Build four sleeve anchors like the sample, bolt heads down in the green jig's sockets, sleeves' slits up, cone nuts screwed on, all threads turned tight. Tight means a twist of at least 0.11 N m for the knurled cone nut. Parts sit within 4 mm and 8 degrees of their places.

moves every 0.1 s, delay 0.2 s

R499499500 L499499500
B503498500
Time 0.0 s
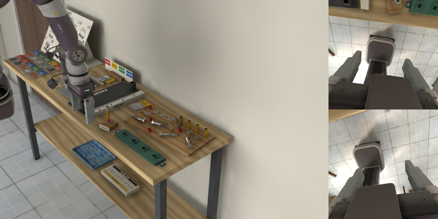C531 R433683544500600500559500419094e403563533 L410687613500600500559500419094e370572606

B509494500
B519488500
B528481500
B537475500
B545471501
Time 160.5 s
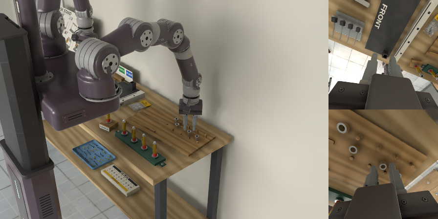C531 R529740610500600500600500493027e504624582 L414696685500600500583500444027e408575655

R500505498
R500510499
R500511499
R499507499
R500503499
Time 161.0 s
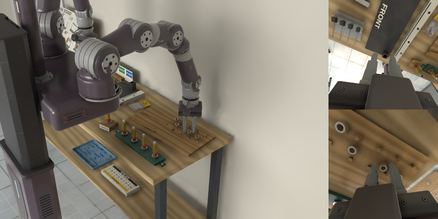C531 R529744610500600500600500493027e504627582 L414696685500600500583500444027e408575655

hold
hold
hold
R499499499500500500473
hold
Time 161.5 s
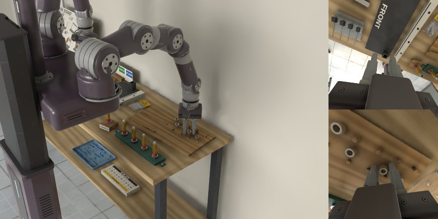C531 R529745610500600500600500493027e504628582 L414696685500600500583500444027e408575655

hold
hold
R500494498
R500484498
R495474499500498500500
R486468499500493500500
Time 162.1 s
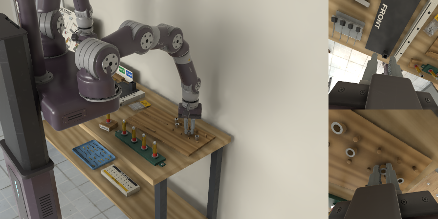C531 R529743610500600500600500493015e504625582 L414696685500600500583500444027e408575655

R478470499500487500500
R473479498500483501500
R472489499499481501500
R472494499500480501500
R471495498500480500500
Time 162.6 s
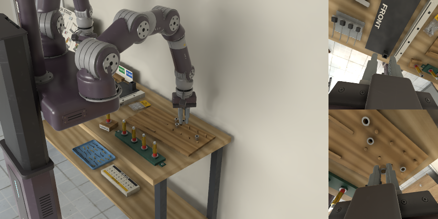C531 R519730610500600500599500513015e499610585 L414696685500600500583500445027e408575655

R470495498500481500500
R470495499500481500500
R471495499500481501500
R472495499500480501500
R471495498500480501500
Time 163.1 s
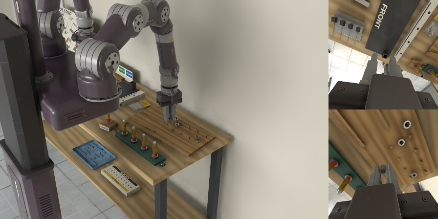C531 R504728610501600500588499547015e490605588 L414696685500600500583500444027e408575655

R471495498500481500500
R471496498500481500500
R471495499500481500500
R471495499500481501500
R472495499500481501500
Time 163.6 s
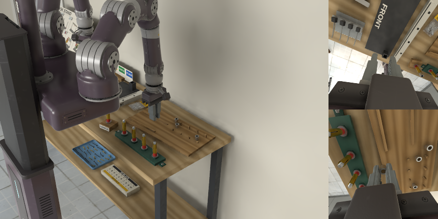C531 R489726610501600500567500575015e480601592 L414696685500600500583500444027e408575655

R472496498500481501500
R471496499500481500500
R471495499500481500500
R469495498500481500500
R466495498500482501500
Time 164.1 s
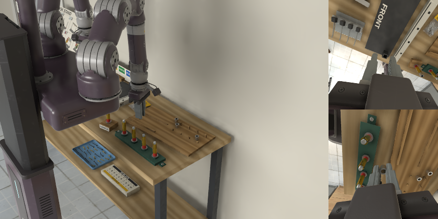C531 R472724610501600500534500594015e468599594 L414696685500600500583500444027e408575655

R467497498500487501500
R472499499500493501500
R482500499
R492500499
R498499498501500500500
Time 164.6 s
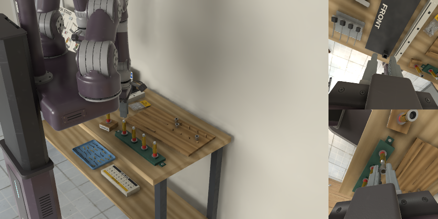C531 R458723610500600500514500599015e457597595 L414696685500600500583500444027e408575655

hold
R500499499
hold
R502501499
R505503499
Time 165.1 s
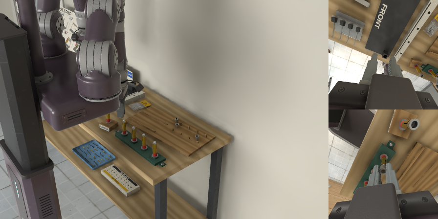C531 R457723610500600500514500599015e456597595 L414696685500600500583500444027e408575655

R506504499
R504504498
R502503498
R501503499
R500503499
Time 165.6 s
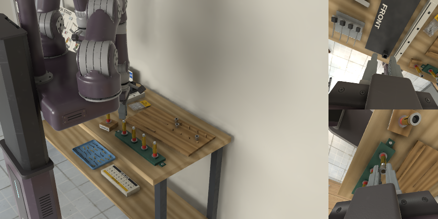C531 R459725610500600500514500599015e458599595 L414696685500600500583500444027e408575655

R500503499
R500502499
R500503499
hold
hold
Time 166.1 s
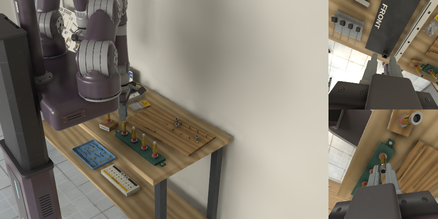C531 R459726610500600500514500599015e458600596 L414696685500600500583500444027e408575655

R500499498
R500496498
R501495499
hold
hold
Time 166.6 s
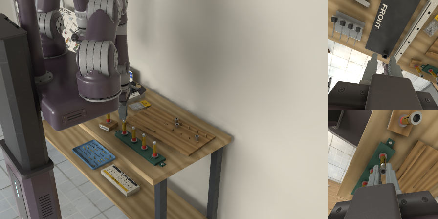C531 R459725610500600500514500599015e458599595 L414696685500600500583500444027e408575655

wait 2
R500500499
R499502499501500501500
R499503499
R500502499
R500502498
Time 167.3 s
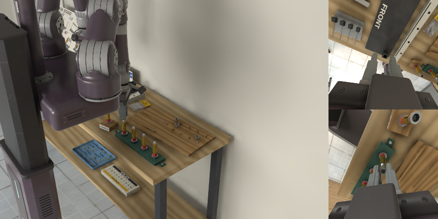C531 R459726610499600501514499599015e458600595 L414696685500600500583500444027e408575655

R500502499
hold
hold
hold
R500500499500522500500
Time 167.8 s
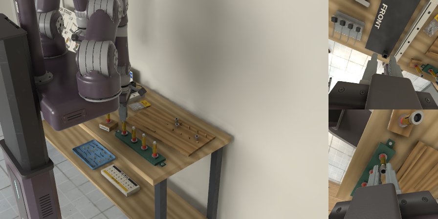C531 R459727610499600501514500599015e459601595 L414696685500600500583500444027e408575655

R500500499500544500500
R500500499500554500500
R500500499500555500500
R499500499500555500500
R499500499500555500500
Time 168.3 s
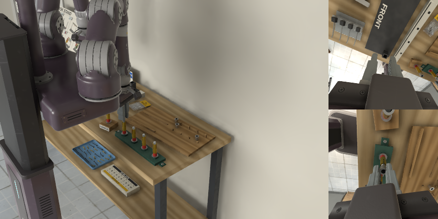C531 R459727610499600501568500573015e459601597 L414696685500600500583500444027e408575655

R499500499499554501500
R500500499499554501500
R500500500500554501500
R500500500500554501500
R499500500500554501500
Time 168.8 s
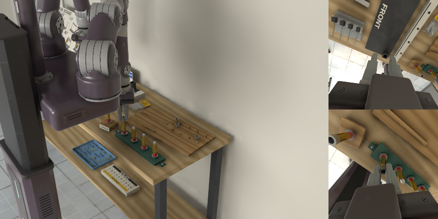C531 R459727610500600501596500473015e459601599 L414696685500600500583500444027e408575655

R499500500500555501500
R499500500500555501500
R499500500500554501500
R500500500500554501500
R500500500500554501500
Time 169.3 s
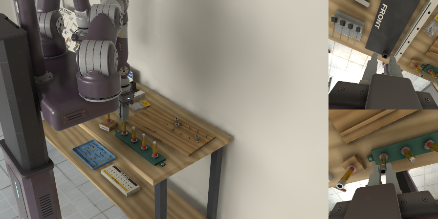C531 R459727610500600501539501408015e459601600 L414696685500600500583500444027e408575655

R500500500500554501500
R499500500500554500500
R499500500500554500500
R499500500500554500500
R500500499501555501500
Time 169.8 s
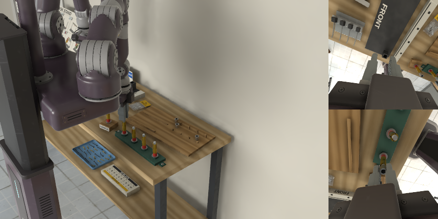C531 R459727610500600500445500416015e459601600 L414696685500600500583500444027e408575655

R500500499501551501500
R500500499500532501500
R499500499500512500500
hold
hold
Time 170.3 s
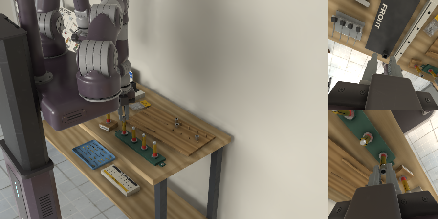C531 R460727610500600501402500481015e459601600 L414696685500600500583500444027e408575655

R500500499500499500510
R500500499500499501509
hold
hold
R500499498501497500500
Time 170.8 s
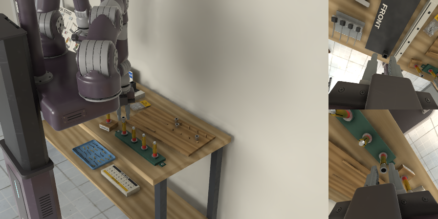C531 R459727610499600501402499480024e459601600 L414696685500600500583500444027e408575655

R499499498501478500500
R499499498501458499500
R500499498500448499500
R500499499500446499500
R500500498500446500500
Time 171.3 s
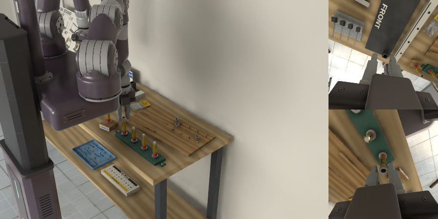C531 R459727610500600501418500443024e459601600 L414696685500600500583500444027e408575655

R500500498500447500500
R500500498501447500500
R500499497501446500500
R500499497500446500500
R500499498500447499500
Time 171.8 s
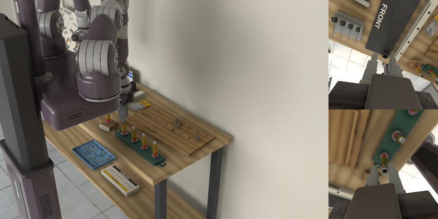C531 R459727610499600501502501400024e459601599 L414696685500600500583500444027e408575655

R499500498500447499500
R499500499501447500500
R500500498501447500500
R500499498500446500500
R500499498500446500500
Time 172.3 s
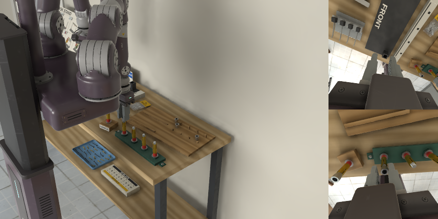C531 R459727610499600501589501454024e459601599 L414696685500600500583500444027e408575655

R500500498500447500500
R500500498501447499500
R500499498501446499500
R499499497500446500500
R500499498500447500500
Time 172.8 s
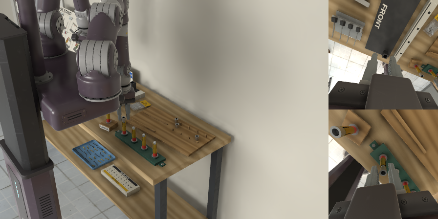C531 R459727610500600501592500540024e459601599 L414696685500600500583500444027e408575655

R500500498501447500500
R500500498501447500500
R500499499500446500500
R500499499500446500500
R500499499500447500500
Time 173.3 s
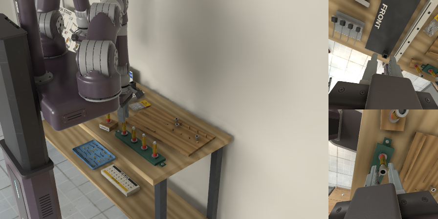C531 R459727610500600501518499598024e458601599 L414696685500600500583500444027e408575655

R500500498500447500500
R500499499500447500500e499500499
R500499499500450500500e499500499
R500499499500468500500e499500499
Re498505475
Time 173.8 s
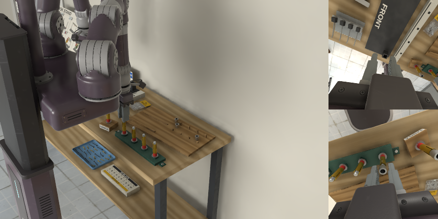C531 R459727610500600501423499564024e459601600 L414696685500600500583500444027e408575655

Re498505475
R499500498500500500500e498505475
hold
hold
R500499498500500500476
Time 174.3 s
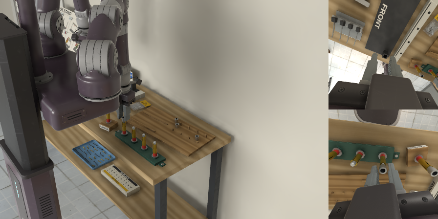C531 R459727610500600501416499555024e459601600 L414696685500600500583500444027e408575655

hold
hold
hold
R500500498500504500500
R500500498500522500500
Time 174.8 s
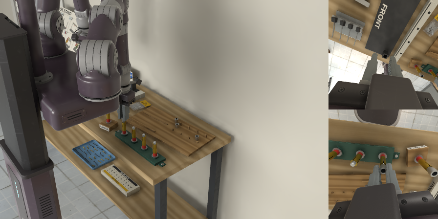C531 R459727610500600501416499555015e459601600 L414696685500600500583500444027e408575655

R500500498500542500500
R499500498500552500500
R499500498500553500500
R499500498500553501500
R499500499500554501500
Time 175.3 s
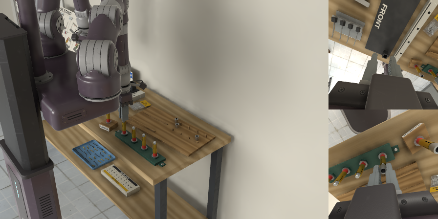C531 R460727610500600501471499596015e458601600 L414696685500600500583500444027e408575655

R499500499500554501500
R500500499500553501500
R500500498500553501500
R500500498500554501500
R500500498500554501500
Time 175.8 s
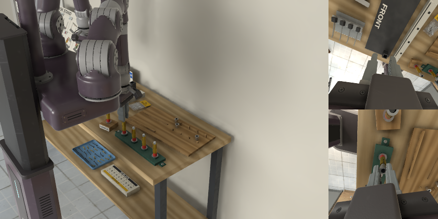C531 R459727610500600501563500577015e459601601 L414696685500600500583500444027e408575655

R500500498500553501500
R499500498500553501500
R499500498500554501500
R499500499500554501500
R500500500500553501500
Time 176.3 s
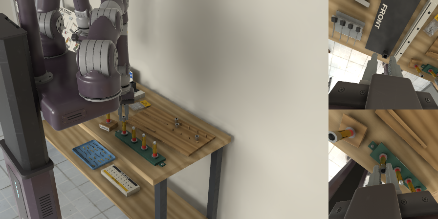C531 R459727610500600501598500480015e458601601 L414696685500600500583500444027e408575655

R500500500500553501500e502501501
R500500500500554501500e502501502
R500500500501554501500e501500503
R499500500501553501500e501500502
R499500500501553501500e501500502
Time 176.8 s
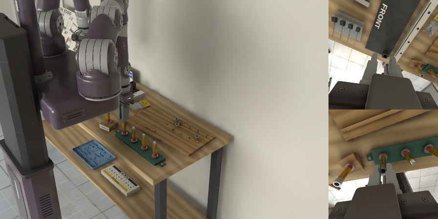C531 R460727610500600500547500412015e459601600 L414696685500600500583500444027e408575655

R499500500501554501500e501500502
R500500500501554501500e500500502
R500500500501554500500
R500500499501554500500e500501502
R500500499500554500500
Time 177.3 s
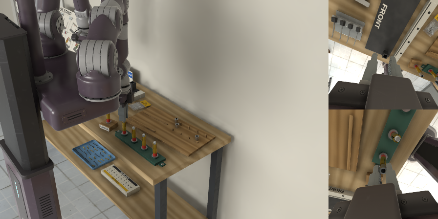C531 R459727610500600500444500417015e459601600 L414696685500600500583500444027e408575655

R500500499500554500500
R500500499501550500500
R499499499501532500500
Re501500503
Re501500505
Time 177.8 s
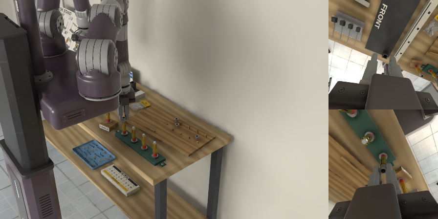C531 R459727610500600501402500478015e458601600 L414696685500600500583500444027e408575655

Re502500504
hold
hold
R500499499500500501510
R500499499500500501509
R500500498
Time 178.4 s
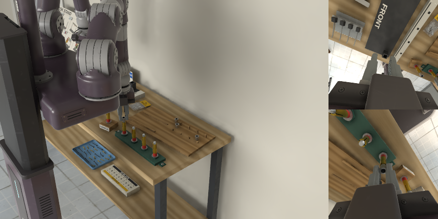C531 R459727610500600501402500479018e459601600 L414696685500600500583500444027e408575655

hold
R500499498501497500500
R500499499501479500500
R499499498500459500500
R499499498500448499500
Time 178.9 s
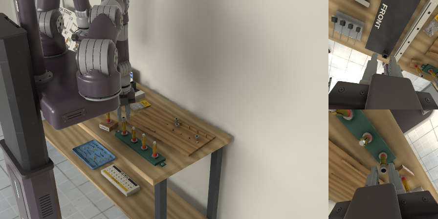C531 R460727610499600501405500468024e459601600 L414696685500600500583500444027e408575655

R500500498500446499500
R500500498501446500500
R500499498501446500500
R500499498500446500500
R500500498500447500500
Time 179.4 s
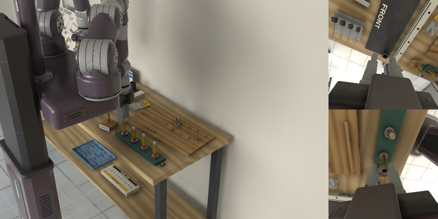C531 R459727610500600501483501401024e459601600 L414696685500600500583500444027e408575655

R500500498500447500500
R500499498501446500500
R499499498501446500500
R499500498500447500500
R500500497500447499500
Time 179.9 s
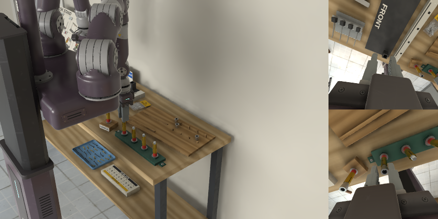C531 R459727610499600501565501424024e459601599 L414696685500600500583500444027e408575655

R500500497500447499500
R500499498501446500500
R500499498501446500500
R500499498501447500500
R500500498500447500500
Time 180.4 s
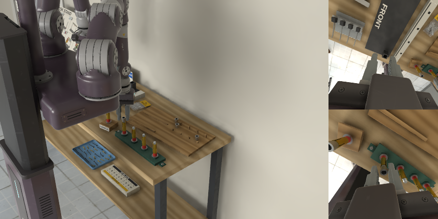C531 R459727610499600501599501512024e459601599 L414696685500600500583500444027e408575655

R500500498500447499500
R499500497500446499500
R499499498501446500500
R500499498501447500500
R500499498501447500500e500501495 Le500500501
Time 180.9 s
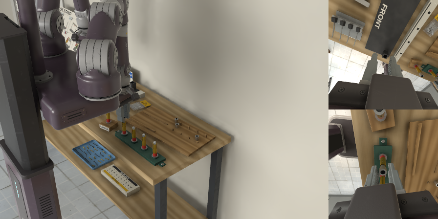C531 R459727610500600501536499593024e458601599 L414696685500600500583500444027e408575655

R500499499500446500500
R500499499500446500500
R500499499500447501500
R500500499500447501500
R500500499500450501500
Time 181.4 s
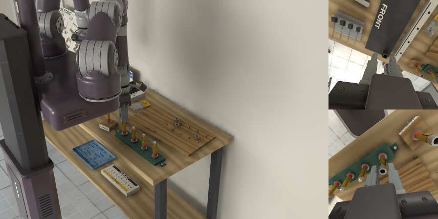C531 R459727610500600501443499582024e458601599 L414696685500600500583500444027e408575655

R500499498500468500500
R500499498e499503480
Re499504480
Re499504480
hold
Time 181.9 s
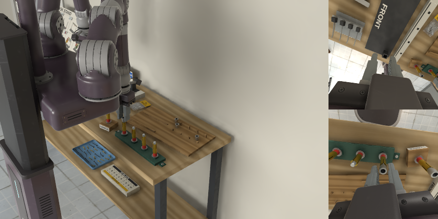C531 R459727610500600501416499555024e459601600 L414696685500600500583500444027e408575655

R500500499500500500500
R500500499500500500476
hold
hold
hold
R500499498500504500500
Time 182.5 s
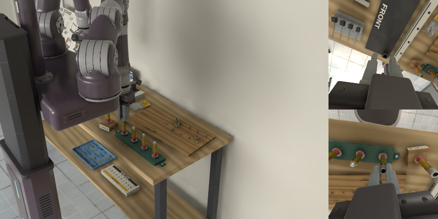C531 R459728610500600501416500555015e459601600 L414696685500600500583500444027e408575655

R500499498500522500500
R500499498500541500500
R500499498500551500500
R499499498500554500500
R499499498500554501500
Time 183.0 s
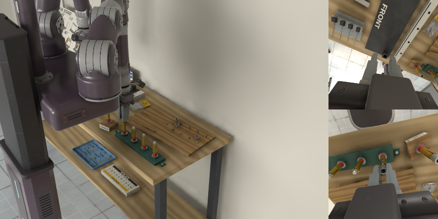C531 R460728610500600501452499588015e459601600 L414696685500600500583500444027e408575655

R499499498500554501500
R500499498500554501500
R500499499500553501500e501500503 Le500501500
R500499499500553501500
R499499499500553501500
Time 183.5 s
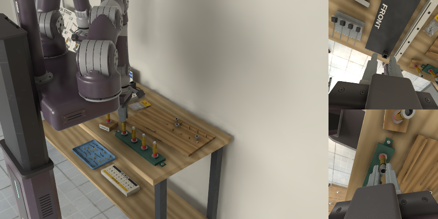C531 R460728610500600500555500583015e459601600 L414696685500600500583500444027e408575655

R499499499501554501500
R499499499500554501500
R500499499500553501500
R500499500500553501500
R500499500500554500500
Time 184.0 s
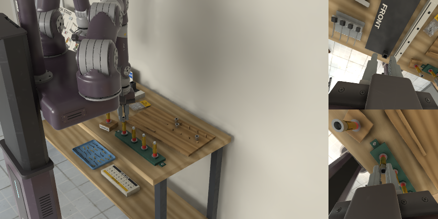C531 R460728610500600501600500500015e459601599 L414696685500600500583500444027e408575655

R500499499500554500500
R499499499500553501500
R499499499500553501500
R500499499500554500500
R500499500500554500500
